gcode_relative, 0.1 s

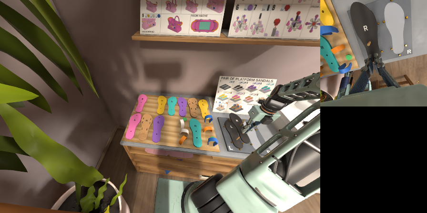R 417 -330 142, 0 1 -100, -1 -100 -1, 5. Base. Camera 0 144 715, 69 8 -72, 12 -99 0

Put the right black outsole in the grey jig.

G91 G1 X0.8 Y-22.9 Z-8.9 A0.0 B0.0 C0.0 S0.0
